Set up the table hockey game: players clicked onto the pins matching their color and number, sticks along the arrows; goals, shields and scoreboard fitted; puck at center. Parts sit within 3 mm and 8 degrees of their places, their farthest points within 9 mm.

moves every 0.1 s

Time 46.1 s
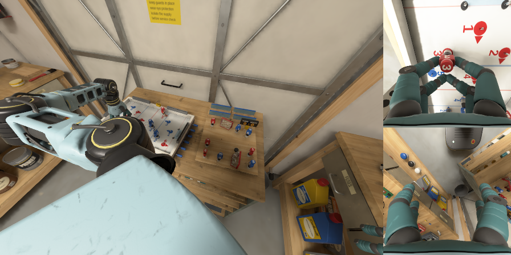C550 R593577237500600500440500580112t519434631i519566631m481566631r481434631e586505163 L405632372497600498540503591019t519517628i519482630m481495627r481504627e404553301 E553550

hold
L500503499t500484494i500525489m500518489r500482489
L500502499t500501500i500501500m500501500r500500499
L500501499t500502500i500498500m500498500r500502500
L500499499t500504500i500496500m500496500r500504500
L501489499e499500497
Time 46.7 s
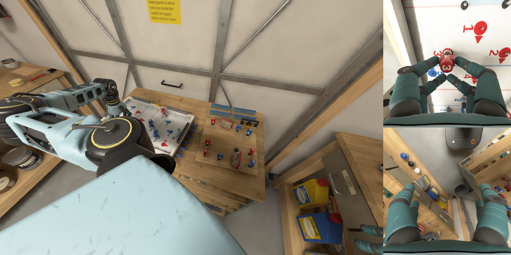C550 R593577237500600500440500580112t519434631i519566631m481566631r481434631e586505162 L405632372498600498541503591024t519520629i519480630m481492628r481507627e404553301 E553550

L505477497e498497495
L521467492500500499500t500499500i500499500e496492490
L538463487500499498500m500494501r500506501e496491488
L556469482499498497500t500500501m500490502r500511502e496493489
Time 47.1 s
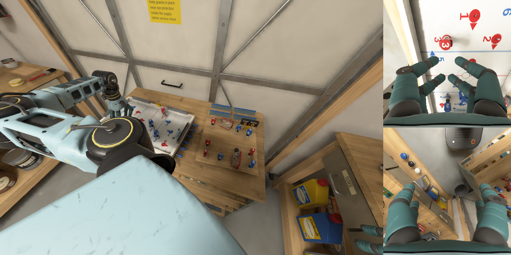C550 R593577237500600500440500580112t519434631i519566631m481566631r481434631e586505162 L413621370499600498540502592027t519521629i519478630m481488628r481511628e403551297 E553550

L567477479499498496500t500502502i500499501m500489503r500513503
L573487477499498495500t500503502i500498501m500490503r500511503
L576493475499498495500e501500503
L577497475498497495500m500496501r500504501e502503510
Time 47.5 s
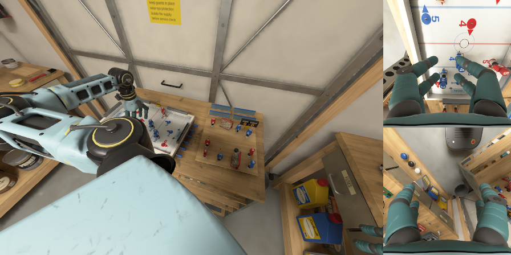C550 R593577237500600500440500580112t519434631i519566631m481566631r481434631e586505162 L438617362503600497538501592031t519523631i519476631m481478631r481522631e403550296 E553550

L578500474498497495500t500501500e504505517
L577501474498497494500m500498500r500502500e506504522
L577501473499498494500e509504526
L577501472499498494500e512503532
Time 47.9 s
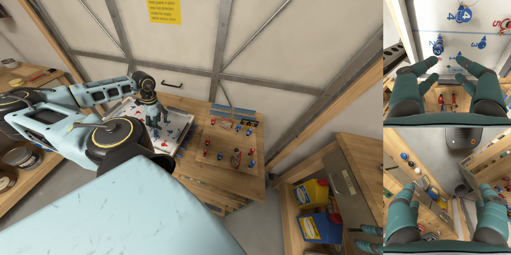C550 R593577237500600500440500580112t519434631i519566631m481566631r481434631e586505162 L464617354508600496535501594032t519524631i519476631m481476631r481524631e405551302 E553550

L577502472499498495500e516505538
L576502471498498495500e523505545
L576503471498497495500e527504548
L576503470498497494500e534503550
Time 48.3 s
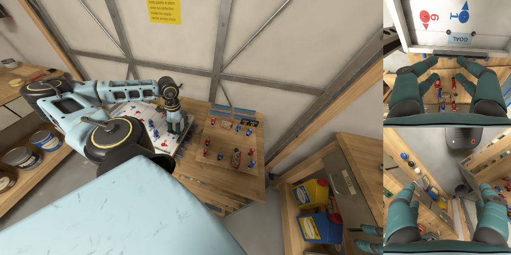C550 R593577237500600500440500580112t519434631i519566631m481566631r481434631e586505162 L490618345513599495533500595032t519524631i519476631m481475631r481525631e411552317 E553550

L576503470499497494500
L575503469499498495500
L575503468499498495500
L575503467498498495500
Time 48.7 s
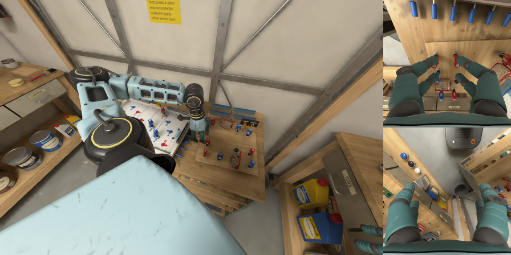C550 R593577237500600500440500580112t519434631i519566631m481566631r481434631e585505162 L515619336518598495530500595032t519524631i519476631m481475631r481525631e427552335 E553550

L574504467498498494500
L574504467498497494500
L574505466499497494500e577500525
L574505465499497495500
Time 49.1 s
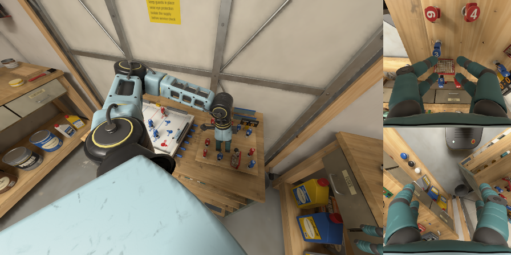C550 R593577236500600500440500580112t519434631i519566631m481566631r481434631e585505162 L541621325523597494527500596032t519524631i519476631m481475631r481525631e452553347 E553550

L573505466499498495500
L572506467499498495500
L568507468499498495500
L555508473499498495500
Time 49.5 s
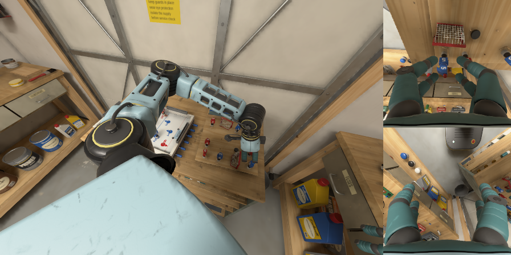C550 R593577236500600500440500580112t519434631i519566631m481566631r481434631e585505162 L565623315527596494525499597032t519524631i519476631m481475631r481525631e478554349 E553550

L540508480
L522506488499499497500
L510503494
hold
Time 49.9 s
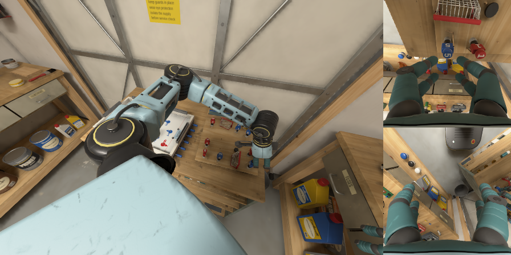C550 R593577236500600500440500580112t519434631i519566631m481566631r481434631e585505162 L573625311530595493524500597032t519524631i519476631m481475631r481525631e488556347 E553550

hold
hold
hold
L500511500500501500500
L500521501500502500500
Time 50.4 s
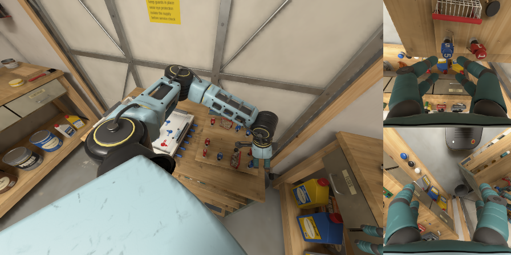C550 R593577236500600500440500580112t519434631i519566631m481566631r481434631e585505162 L573626311530595493524500597032t519524631i519476631m481475631r481525631e488557347 E553550

L499525500e504507498
L499520500
L499512500
hold
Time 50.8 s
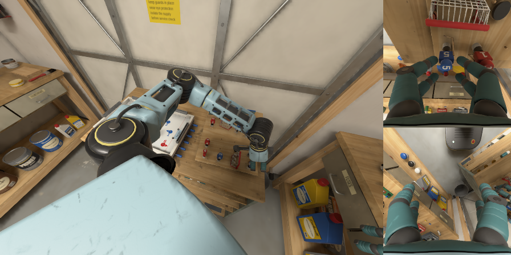C550 R593577236500600500440500580112t519434631i519566631m481566631r481434631e585505162 L573634311530595492525500597032t519524631i519476631m481475631r481525631e490559346 E553550

hold
L499499499
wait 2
L499500499t500489500i500511500m500511500r500489500
hold
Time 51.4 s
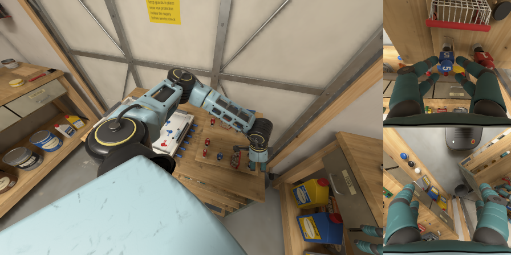C550 R593577236500600500440500580112t519434631i519566631m481566631r481434631e585505162 L573634311530595492525500597024t519520631i519480631m481479631r481521631e490559346 E553550

L499501500t500495500i500505500m500505500r500495500
L499501500t500493496i500514494m500512495r500489495
L499502500t500481490i500532483m500527485r500474485
L499502500t500471482i500544468m500539471r500461471
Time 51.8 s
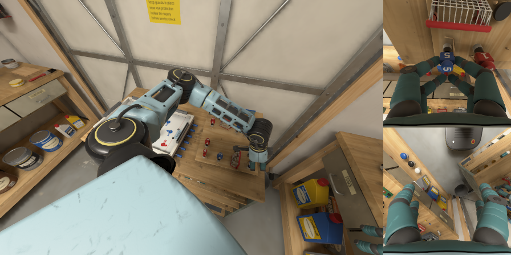C550 R593577236500600500440500580112t519434631i519566631m481566631r481434631e585505162 L573634311530595492525500597020t519518630i519482631m481495626r481506626e490560346 E553550

Lm500531476r500469476
L499499500t500470484i500545468m500529478r500471479
L499491500
L499483500
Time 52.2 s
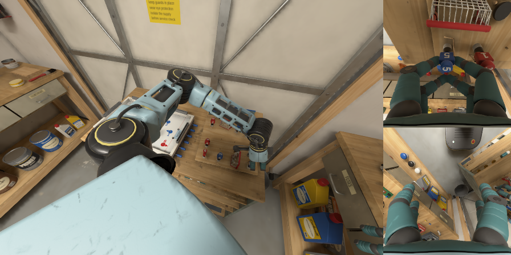C550 R593577236500600500440500580112t519434631i519566631m481566631r481434631e585505162 L573633311530595492525500597019t519517629i519482631m481495626r481505625e490560346 E553550

L497473501
L492467503
L479461510500501500500
L463459517
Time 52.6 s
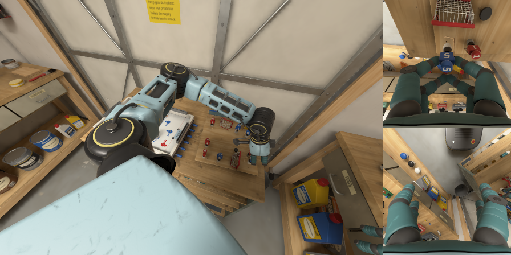C550 R593577236500600500440500580112t519434631i519566631m481566631r481434631e585505162 L569622313530595492526500597019t519517629i519482631m481495626r481505626e485555348 E553550

L448463525500502500500
L438471531
L432480533
L430487534500502501500
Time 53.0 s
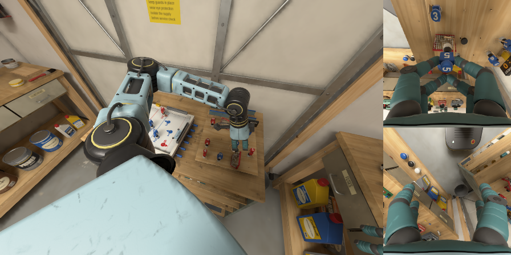C550 R593577236500600500440500580112t519434631i519566631m481566631r481434631e585505162 L549612324531595492527499596019t519517629i519482631m481495626r481505626e462552349 E553550

L429492534
L429495533500502501500
L428496532500502501500
L427497530500502501500
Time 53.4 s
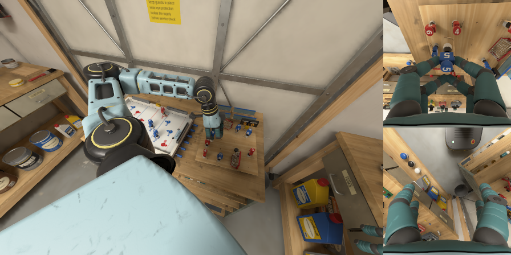C550 R593577236500600500440500580112t519434631i519566631m481566631r481434631e585505162 L525610335531595491529499596019t519517629i519482631m481495626r481505626e435552340 E553550

Re500499501 L426498528e437504450
L425498527500502501500e444505446
L425498524e453507444
L424499522500502501500e460505443
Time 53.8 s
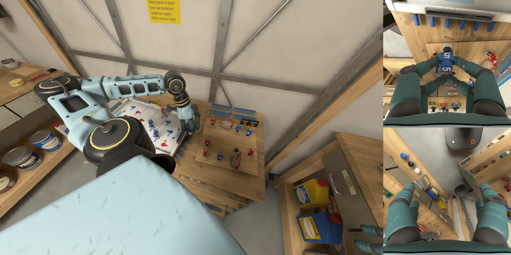C550 R593577237500600500440500580112t519434631i519566631m481566631r481434631e586505162 L500609344531595490531500595019t519517629i519482631m481495626r481505626e415553322 E553550

L423499520e468505444
L423499519500502501500
L422499517
L421499515500502501500i500545467e486499457
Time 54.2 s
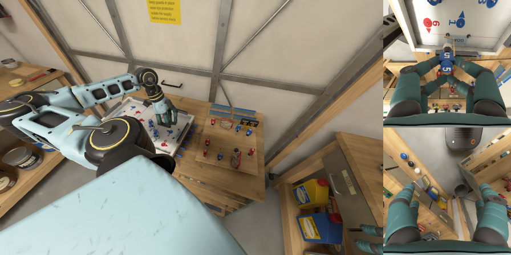C550 R593577237500600500440500580112t519434631i519566631m481566631r481434631e586505162 L474609351530595490533500594019t519517629i519482631m481495626r481505626e405554303 E553550

L421500512e489502459
L421500510501502501500e493502466
L421502509e495502471
L420503508500502502500e497499480
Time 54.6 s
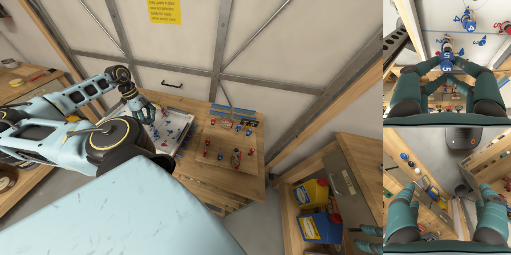C550 R593577237500600500440500580112t519434631i519566631m481566631r481434631e586505162 L451609354530595490535499594019t519517629i519482631m481495626r481505626e402555290 E553550

L421507508500502502500e498499485
L422512507e499499492
L428522506500502501500e500502498
L437530505e501507504
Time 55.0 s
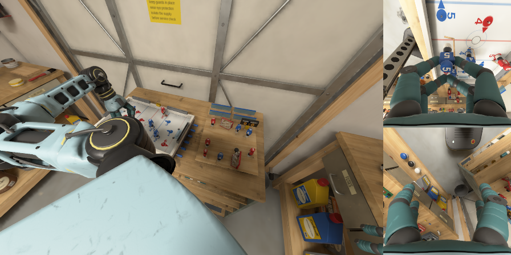C550 R593577237500600500440500580112t519434631i519566631m481566631r481434631e586505162 L422614357530595489537500593019t519517629i519482631m481495626r481505626e402555287 E553550

L456533504e502510506
L475531502
L490521500
L497511499
